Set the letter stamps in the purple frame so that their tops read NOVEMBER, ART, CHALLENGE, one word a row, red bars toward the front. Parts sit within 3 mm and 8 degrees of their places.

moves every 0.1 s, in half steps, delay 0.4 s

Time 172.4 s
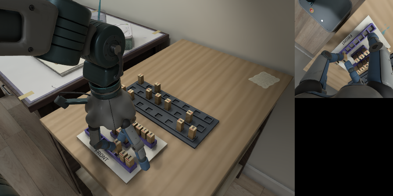C540 R476605333500600500568500573011t500486656i598500656m500515656r403500655e438506282

R500512500
R500510500
R500510500
R500512500
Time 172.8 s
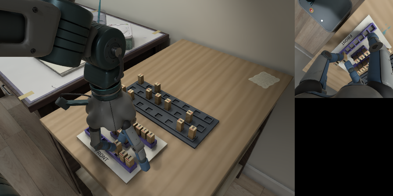C540 R476606333500600500568501573011t500486656i598500656m500515656r403500655e438506283

R500512500
R500512500
R500512500
R500508500
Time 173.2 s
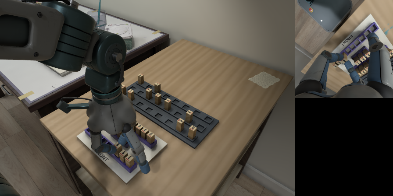C540 R476609333500600500568500573011t500486656i598500656m500515656r403500655e439506284

R500504500
hold
hold
Rt500504498m500493497
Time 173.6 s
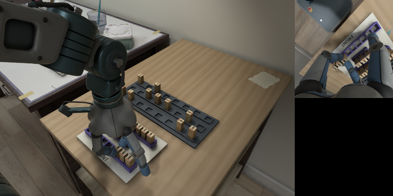C540 R476611333500600500568501573011t500486656i598500656m500515656r403500655e440506285

Rt500501500m500499500
Rt500498500m500502500
Rt500497500m500503500
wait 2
R500494500t500498500i511500494m500501500r489500494
R500484500t500498501i517500490m500502501r482500490
R505472505500494500500t500498501i520500487
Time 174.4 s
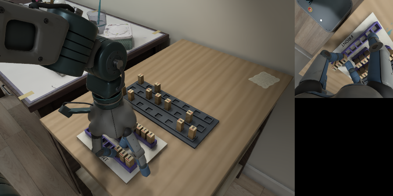C540 R476612333500600500568500573017t500483657i598500656m500518657r403500655e440506285

R513466517500484500500i514500490r484500489
R529472537500464500500t500499500i511500492r489500491
R550486565500440500500i507500494m500501500r492500493
R565496583500424500500
R569500590499418498500r498500498
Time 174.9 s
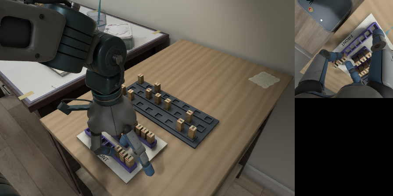C540 R477608334500600500567500574021t500480657i612500648m500520657r388500648e439506284

R569500590499418498500
R569502590501418498500r499500499
R569502590502416499500
R569500589501416498500
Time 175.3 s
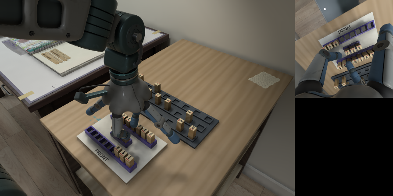C540 R486604346499600500534500594022t500479657i623500639m500521657r377500639e446508295

R565500583501424498500
R554502572501436498500
R540504553501452498500
R526508534501470498500
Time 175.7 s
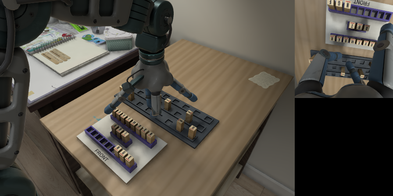C540 R501604364499600500474500597023t500479657i624500639m500521657r376500639e458515312

R514510519501484498500
R504506507
hold
hold
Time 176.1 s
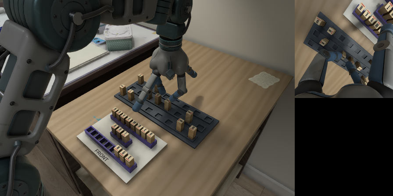C540 R512605379499600499432500573023t500479657i624500639m500521657r376500638e466524326

hold
R494512493
R487524485e499502484
R490528486e500504485
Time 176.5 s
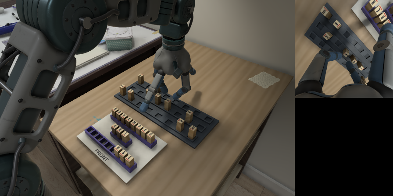C540 R514606382500600500427500568023t500479657i624500639m500521657r376500638e467526329

R496522493
R498514499
hold
R500500500
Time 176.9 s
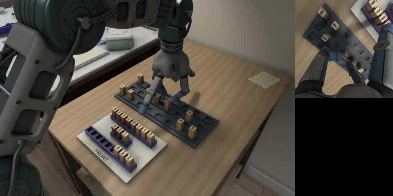C540 R513609380500600500427500569023t500479657i624500639m500521657r376500638e467526327

hold
hold
hold
Rt500505500m500495500
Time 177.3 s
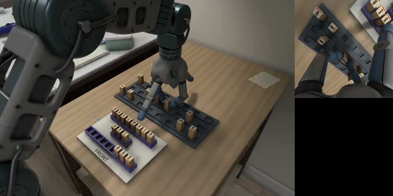C540 R512612379500600500427500569023t500479657i624500639m500521657r376500638e467526326

hold
Rt500505500m500495500
Rt500505500m500495500
Rt500501499m500498499
Rt500505497i499500501m500492496r501500501
Rt500508495i495500504m500486492r505500504
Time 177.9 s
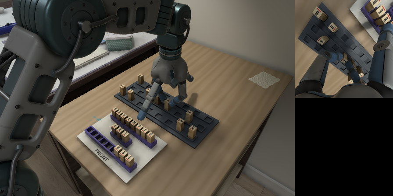C540 R512612379500600500427500569015t500483657i624500639m500517658r376500638e467526326

Rt500509495i493500506m500485492r507500506
R500496500t500509495i493500506m500485492r507500506
R500488500t500509496i493500505r507500505
R500466500i493500505r507500505
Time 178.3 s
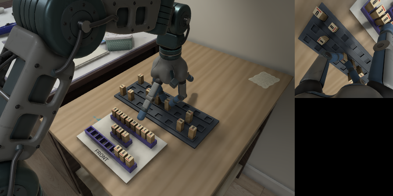C540 R512612379500600500427500569012t500485657i623500639m500516657r377500639e467526326

R500438500i493500505r507500505
R494430493500506500500i493500505r507500505
R484446482500518500500i493500505r507500505
R467468464501538502500
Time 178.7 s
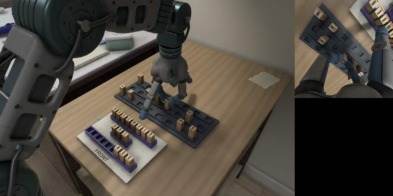C540 R512610379500600500427500569011t500486657i615500646m500515657r385500646e467526326

R446486443501560502500
R431496426498576501500i501500499r500500499
R426500421498582501500
R428500421501584502500r500500499
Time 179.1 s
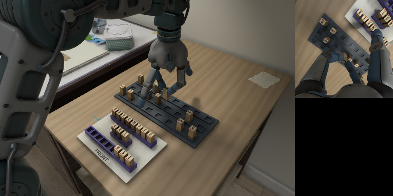C540 R510598377501600500434500575011t500486657i607500652m500515657r393500652e464522323

R428500421501584502500i498500501r505500503
R426500421499584502500i496500502r508500504
R426500421499582502500
R432500428499576502500i496500502
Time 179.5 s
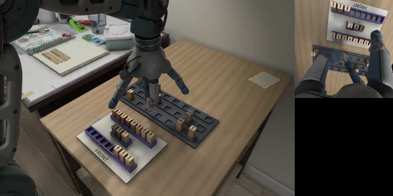C540 R496597362501600500483500599011t500486657i606500652m500515657r395500652e454512309

R443500439499564502500
R459502458499546502500i496500502
R475506472501528502500
R487518485501514502500
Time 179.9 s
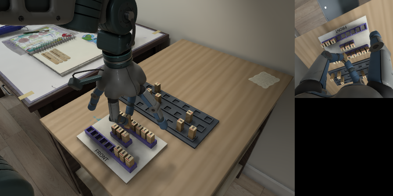C540 R480597345501600500542499591011t500486657i603500653m500515657r402500655e442507292

R495532495499506502500e511500503
R498536501
R500528500i498500501
R500516500
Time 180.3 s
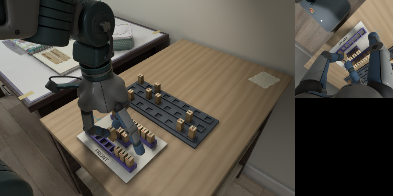C540 R473598337501600501567499574011t500486657i599500655m500515657r402500656e435506281

hold
hold
R500500500
hold
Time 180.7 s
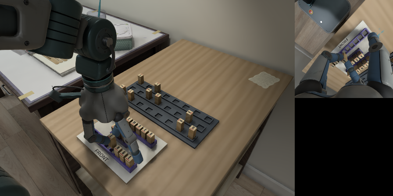C540 R472604337500600500569500573011t500486657i598500656m500515657r402500656e437506283

R500502500
R500506500
R500510500
R500512500
R500512500
R500512500
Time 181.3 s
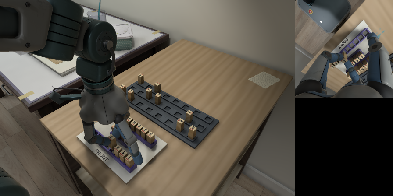C540 R472605337500600500568500573011t500486657i597500656m500515657r402500656e437506283

R500512500
R500512500
R500510500
R500510500
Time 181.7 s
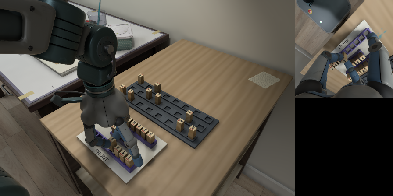C540 R472607337500600500568500573011t500486657i597500656m500515657r402500656e438506284

R500512500
R500510500
hold
hold
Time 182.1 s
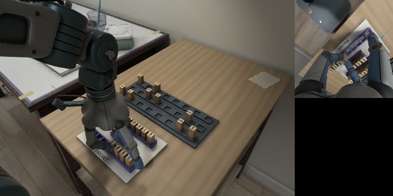C540 R472610337500600500568500573011t500486657i597500656m500515657r402500656e439506286

R500502500t500505497m500490495
Rt500501499m500498499
Rt500498500m500502500
Rt500497500m500504500
